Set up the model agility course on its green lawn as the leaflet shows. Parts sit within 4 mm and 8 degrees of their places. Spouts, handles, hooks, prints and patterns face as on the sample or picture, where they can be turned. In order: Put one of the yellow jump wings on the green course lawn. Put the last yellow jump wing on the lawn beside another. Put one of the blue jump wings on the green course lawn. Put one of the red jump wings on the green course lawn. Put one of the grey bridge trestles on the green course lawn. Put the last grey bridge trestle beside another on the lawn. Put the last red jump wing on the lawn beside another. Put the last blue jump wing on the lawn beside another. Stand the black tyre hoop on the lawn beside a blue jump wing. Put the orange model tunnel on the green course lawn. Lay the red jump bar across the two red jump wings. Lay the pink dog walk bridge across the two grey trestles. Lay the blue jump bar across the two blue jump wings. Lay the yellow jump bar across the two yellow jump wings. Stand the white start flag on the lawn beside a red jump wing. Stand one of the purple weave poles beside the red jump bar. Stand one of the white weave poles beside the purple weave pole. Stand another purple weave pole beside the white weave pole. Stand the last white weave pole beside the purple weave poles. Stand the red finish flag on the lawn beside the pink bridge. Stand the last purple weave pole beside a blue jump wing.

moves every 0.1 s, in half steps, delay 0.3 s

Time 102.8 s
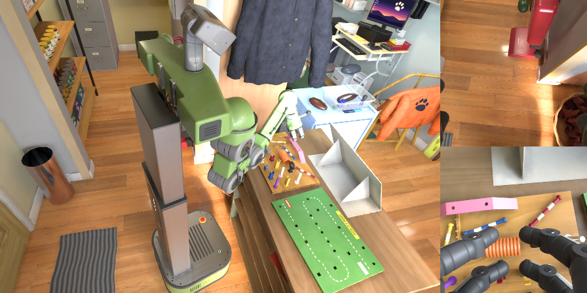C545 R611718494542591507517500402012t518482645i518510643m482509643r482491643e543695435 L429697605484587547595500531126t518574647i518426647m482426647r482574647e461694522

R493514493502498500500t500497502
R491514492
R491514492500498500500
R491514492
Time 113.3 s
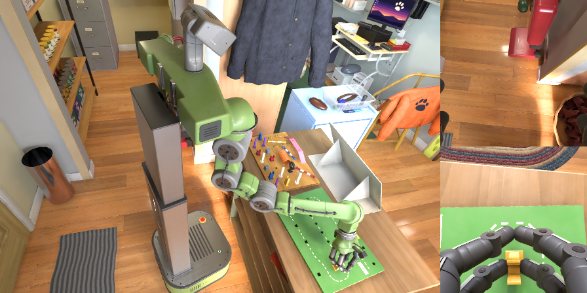C545 R636755347514591461406500466000t518493646i518508646m482512646r482487646e554709394 L429697605484587547595500531126t518574647i518426647m482426647r482574647e461694522

R498496500i500502500
R498484500
R498470500t500501500
R498464498
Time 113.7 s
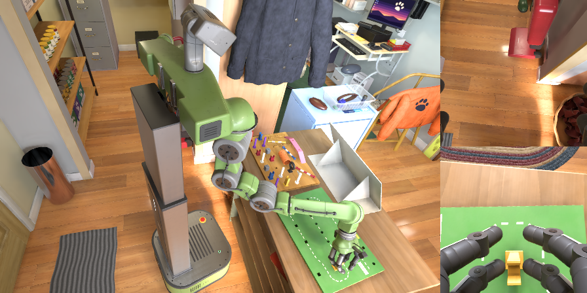C545 R636755347514591461406500466019t518482647i518517647m482517646r482483647e554710394 L429697605484587547595500531126t518574647i518426647m482426647r482574647e461694522

R498468498
R498480498
hold
hold
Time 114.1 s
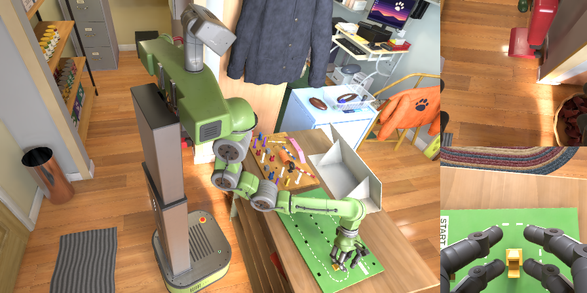C545 R636750347514591461406500466019t518483647i518518647m482517646r482483647e555708394 L429697605484587547595500531126t518574647i518426647m482426647r482574647e461694522

Rt500503500i500497500m500498500r500503500
Rt500505500i500494500m500495500r500505500
Rt500505500r500505500
Rt500505500i500494500m500495500r500505500
Rt500505500i500494500m500495500r500505500
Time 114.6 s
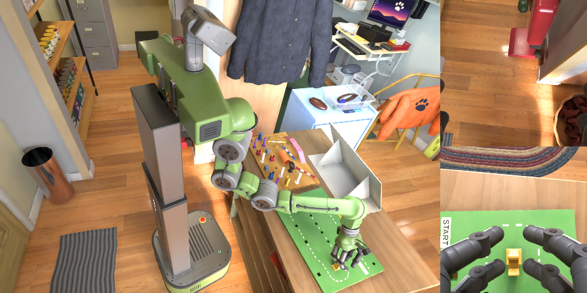C545 R636748347514591461406500466016t518485647i518516647m482516646r482484647e555707394 L429697605484587547595500531126t518574647i518426647m482426647r482574647e460694522

Rt500505500i500494500m500495500r500505500
Rt500505500i500494500m500495500r500505500
Rt500504500m500495500r500505500
R498500500t500507497i500489495m500490496r500510496
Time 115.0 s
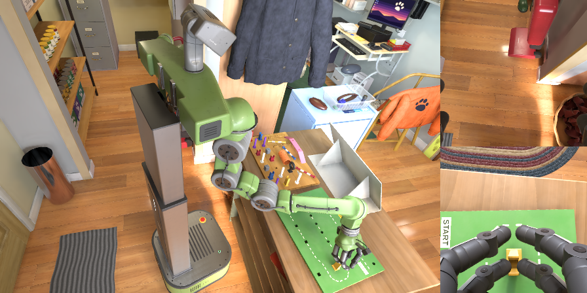C545 R636748347514591461406500466002t518491647i518509647m482510647r482490647e555707394 L429697605484587547595500531126t518574647i518426647m482426647r482574647e461694522

R498510500t500511495i500484492m500486493r500514493
R498524498t500505498i500493497m500495498r500506498
R498530498i500493497m500495498r500506498
R498532498t500504498r500505498
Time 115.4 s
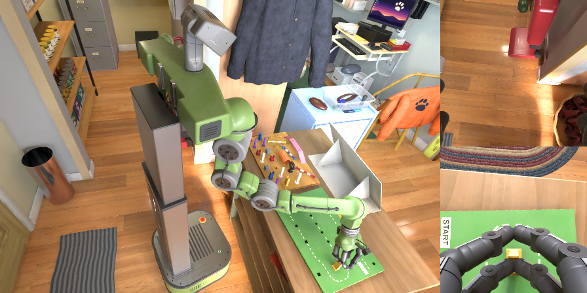C545 R636748347514591461406500466000t518494647i518506647m482506647r482494647e555707394 L429697605484587547595500531126t518574647i518426647m482426647r482574647e461694522

R498528498i500493497m500495498r500504498
Ri500494497m500496498
Rt500504498r500503499
R499522496r500503499
